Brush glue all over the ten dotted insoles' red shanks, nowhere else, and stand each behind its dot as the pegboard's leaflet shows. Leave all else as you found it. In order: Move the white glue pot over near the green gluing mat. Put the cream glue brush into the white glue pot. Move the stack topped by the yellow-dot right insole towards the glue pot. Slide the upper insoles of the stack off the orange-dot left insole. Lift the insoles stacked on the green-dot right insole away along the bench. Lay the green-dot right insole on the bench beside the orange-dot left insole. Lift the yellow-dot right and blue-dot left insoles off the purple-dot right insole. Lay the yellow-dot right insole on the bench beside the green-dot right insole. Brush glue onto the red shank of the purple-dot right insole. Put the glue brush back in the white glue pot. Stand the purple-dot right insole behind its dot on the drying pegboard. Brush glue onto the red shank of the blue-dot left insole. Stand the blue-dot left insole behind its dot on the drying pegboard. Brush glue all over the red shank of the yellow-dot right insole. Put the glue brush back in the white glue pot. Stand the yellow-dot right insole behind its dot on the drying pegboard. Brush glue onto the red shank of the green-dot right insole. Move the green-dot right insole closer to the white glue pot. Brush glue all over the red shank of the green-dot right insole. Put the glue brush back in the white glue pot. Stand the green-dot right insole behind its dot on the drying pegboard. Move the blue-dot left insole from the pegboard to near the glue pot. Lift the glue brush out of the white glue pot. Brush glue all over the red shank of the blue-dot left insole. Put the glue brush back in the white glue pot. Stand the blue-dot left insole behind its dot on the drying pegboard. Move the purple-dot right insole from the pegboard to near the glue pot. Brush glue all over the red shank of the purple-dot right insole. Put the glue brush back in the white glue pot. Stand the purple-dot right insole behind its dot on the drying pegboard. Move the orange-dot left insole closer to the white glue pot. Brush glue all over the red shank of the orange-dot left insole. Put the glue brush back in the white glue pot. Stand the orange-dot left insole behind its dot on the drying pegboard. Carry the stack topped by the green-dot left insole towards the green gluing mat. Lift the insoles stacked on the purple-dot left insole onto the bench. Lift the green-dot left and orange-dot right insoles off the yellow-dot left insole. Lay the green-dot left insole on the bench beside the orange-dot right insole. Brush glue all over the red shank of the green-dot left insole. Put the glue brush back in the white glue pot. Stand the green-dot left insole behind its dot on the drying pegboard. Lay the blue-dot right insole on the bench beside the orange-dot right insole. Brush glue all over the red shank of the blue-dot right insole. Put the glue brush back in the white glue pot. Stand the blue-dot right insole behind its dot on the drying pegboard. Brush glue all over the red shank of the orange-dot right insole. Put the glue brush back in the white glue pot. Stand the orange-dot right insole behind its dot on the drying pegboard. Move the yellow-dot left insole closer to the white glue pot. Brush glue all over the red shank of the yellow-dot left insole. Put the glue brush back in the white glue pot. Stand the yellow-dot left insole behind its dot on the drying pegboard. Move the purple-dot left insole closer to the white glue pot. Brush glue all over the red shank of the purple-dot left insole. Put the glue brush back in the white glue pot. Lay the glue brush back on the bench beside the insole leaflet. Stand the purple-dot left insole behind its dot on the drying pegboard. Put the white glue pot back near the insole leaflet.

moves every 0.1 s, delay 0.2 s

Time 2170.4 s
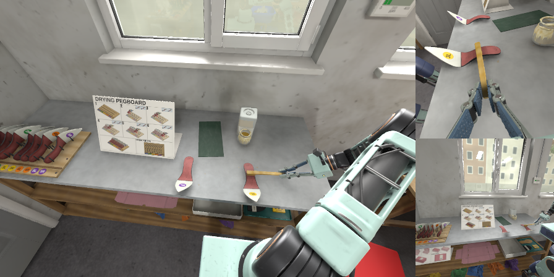C549 R593684352422562507503492600013e610571310 E506549

R516501500
R529500499
R534500498
R530500497500500499500
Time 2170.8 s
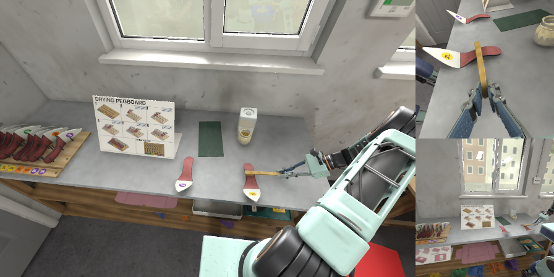C549 R594685352423563507503492600013e609570311 E506549

R505498499
R478497502
R464498503
R466500502
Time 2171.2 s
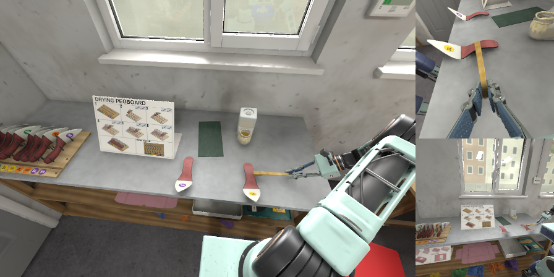C549 R601685352423563508503492600013e611574309 E506549

R481502501
R498502500
R515501499500500500500
R527500498
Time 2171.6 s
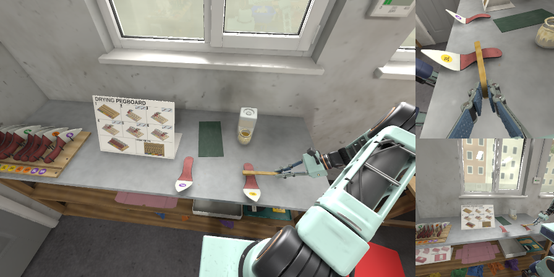C549 R590685352423564507503492600013e608568311 E506549

R532500498500501499500
R529501498
R517500499
hold
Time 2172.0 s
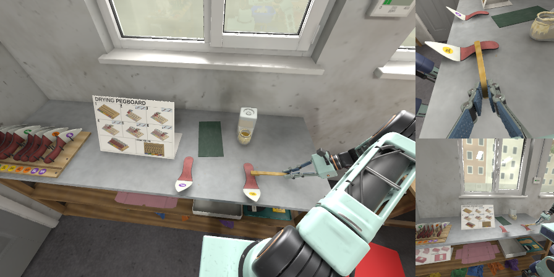C549 R601685352424564508503492600013e610572310 E506549

R500500500
hold
R497500501500499500500
R485499504500498500500
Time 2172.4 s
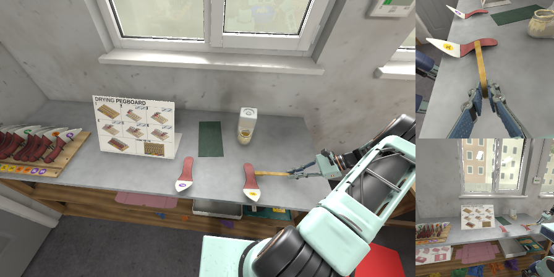C549 R604685352424565508503492600013e612574309 E506549

R471497507500497500500
R465498505
R467500502
R481502500500499500500
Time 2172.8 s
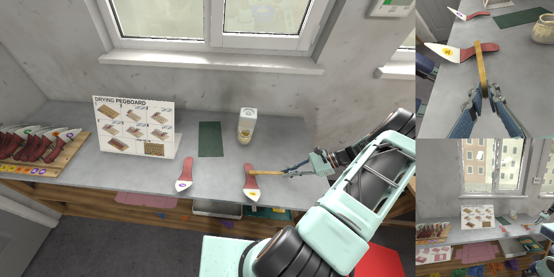C549 R597684353424564506501492600013e609571311 E506549

R499502501
R516501500500500500500
R528500499
R534500499500501499500
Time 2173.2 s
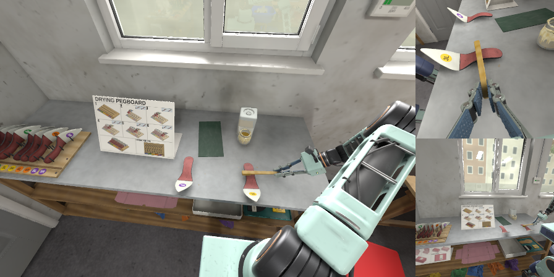C549 R590685353424565505499492600013e606568313 E506549

R530500499
R505498500500500499500
R478497501
R463498502
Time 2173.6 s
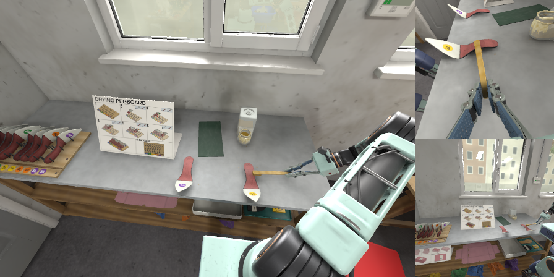C549 R602685353425565505500492600013e610574311 E506549

R466500501
R481502500
R498502500500500500500
R516501500
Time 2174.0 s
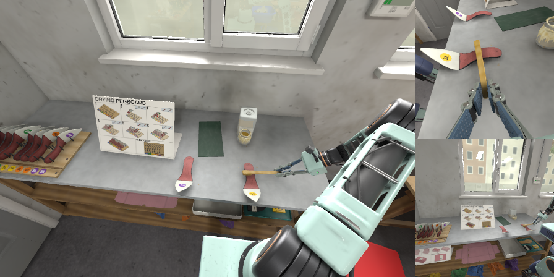C549 R590684353425566505500492600013e606566313 E506549

R528500499
R534500498500500499500
R531500498
R505498500
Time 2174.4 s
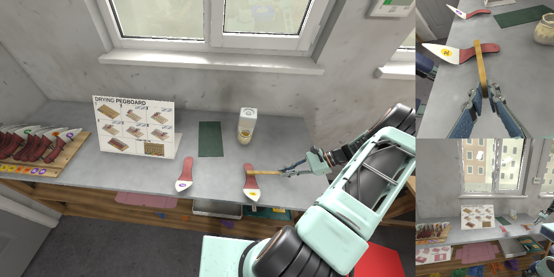C549 R595685353425566505500492600013e608569312 E506549

R477497501
R464498502
R466501501
R481502500
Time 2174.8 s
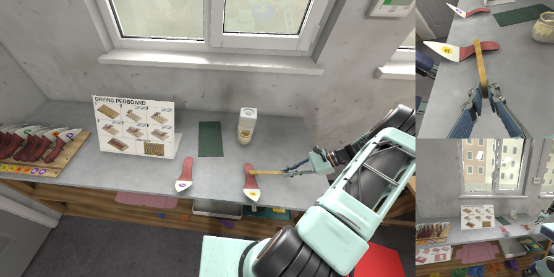C549 R595684353426567505500492600013e608569312 E506549

R498502500500500500500
R516501500
R528500499
R534500499500500499500
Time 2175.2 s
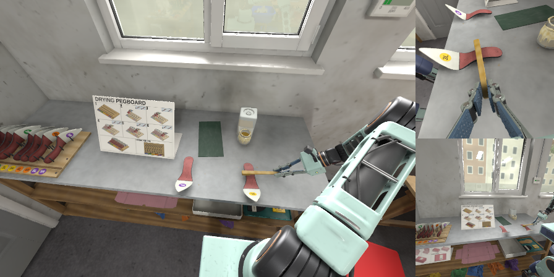C549 R590685353426567505500492600013e605565313 E506549

R530500499
R505498500
R478498500
R465498501
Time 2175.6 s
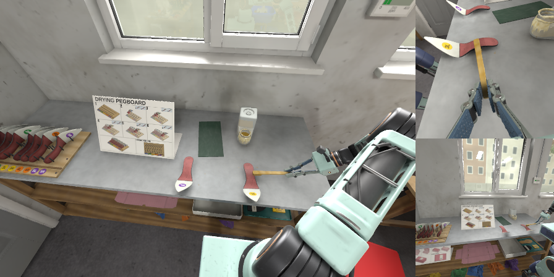C549 R602685353427568505499492600013e609571311 E506549

R466500502
R481502501500500500500
R498502500
R515501499500500500500
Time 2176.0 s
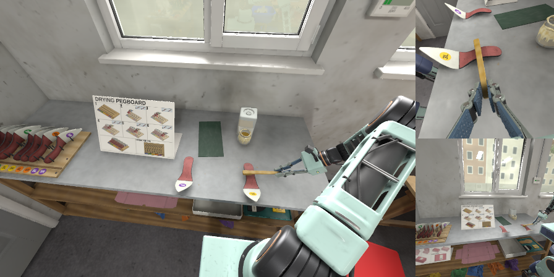C549 R589684353427568505499492600013e605565313 E506549

R527500499500500499500
R534500499
R532500499
R505499500
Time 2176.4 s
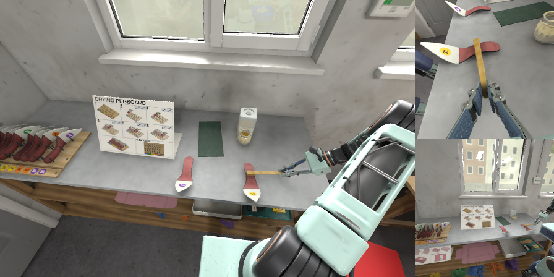C549 R597685353428569505499492600013e606567312 E506549

R477497501
R464498501
R466500501
R481502500500500500500
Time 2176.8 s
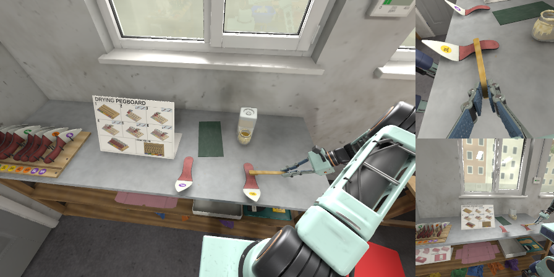C549 R596684353428569506500492600013e607567312 E506549

R497502500500500499500
R516500500
R528500499
R534500499
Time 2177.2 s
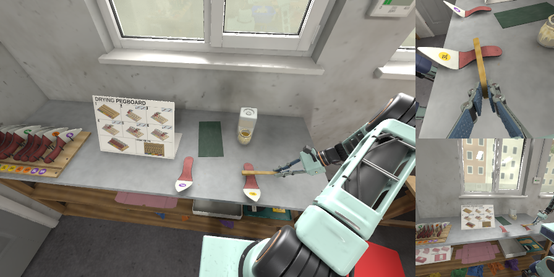C549 R589684353429570506500492600013e604563313 E506549

R531500499
R506498500500500499500
R477497500
R464498501
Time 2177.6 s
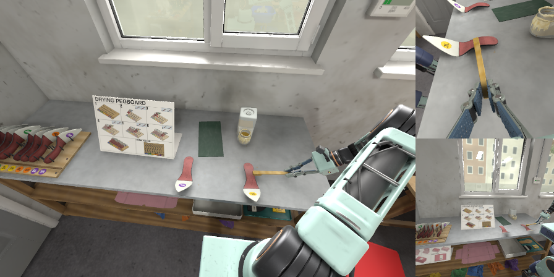C549 R602684353429570505500492600013e608569311 E506549

R465500501
R481502501
R498502500500500500500
R515501499
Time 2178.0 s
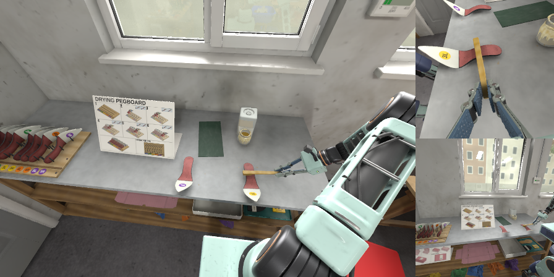C549 R589684353430571505499492600013e604562313 E506549

R528501499
R534500499500500499500
R531500499
R505498500
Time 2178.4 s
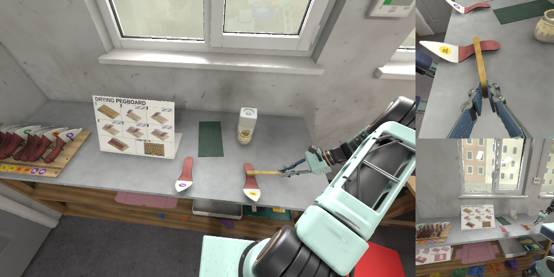C549 R597685353430571505499492600013e606565312 E506549

R478497501
R464498502
R466500501
R481502500500500500500
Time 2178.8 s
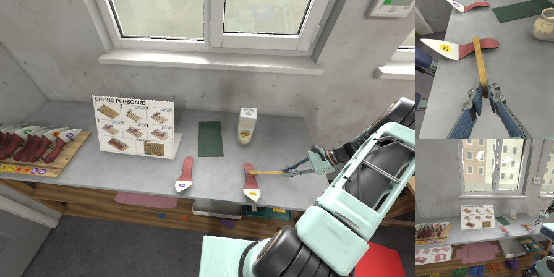C549 R597684353430571506500492600013e606565312 E506549

R498502500
R516501500500500500500
R528500499500500499500
R531500499
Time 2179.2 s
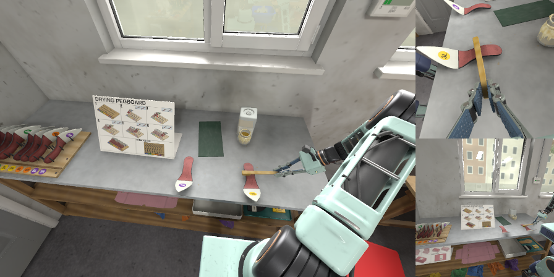C549 R589684353431572506500492600013e603561313 E506549

R528500499
R517500499
hold
hold
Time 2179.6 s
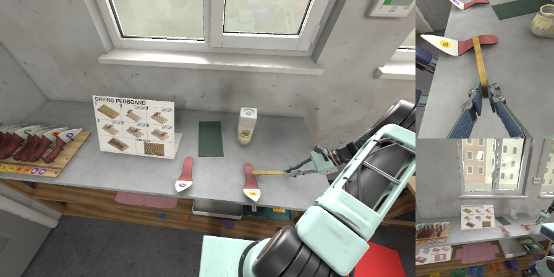C549 R602684353431572506499492600013e607566312 E506549

hold
R487499501
R474497501
R467498501
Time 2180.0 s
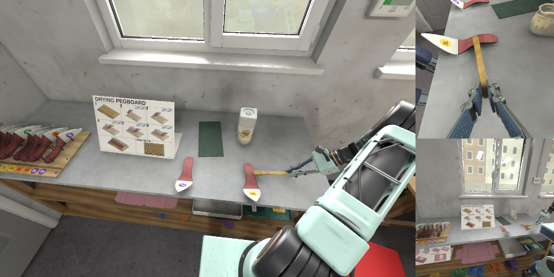C549 R602684353431572506500492600013e607567311 E506549

R468500501
R481502501500500500500
R498502500500500499500
R516501499
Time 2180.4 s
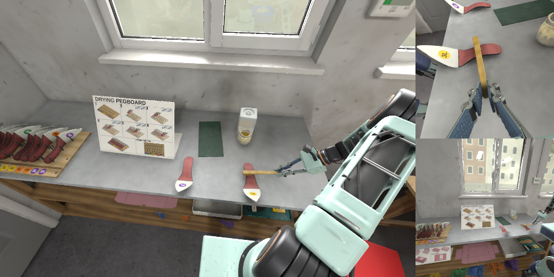C549 R589684353431573506499492600013e603561313 E506549

R528500499
R534500499
R531500499500500499500
R505498500
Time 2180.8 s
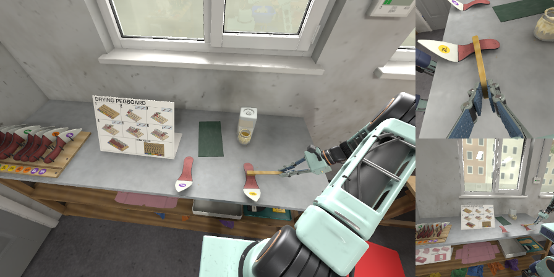C549 R597684353432573506499492600013e604562312 E506549

R478497500
R464498501
R466500501
R480502501
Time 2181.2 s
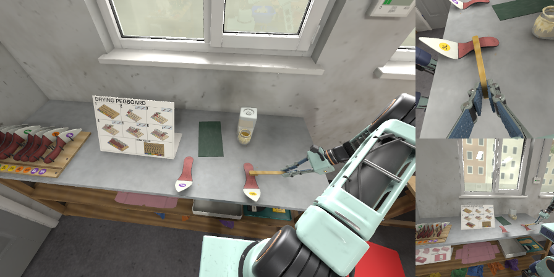C549 R596683353433574506500492600013e605563312 E506549

R497502500500500500500
R515501500
R528501499500500499500
R535501499
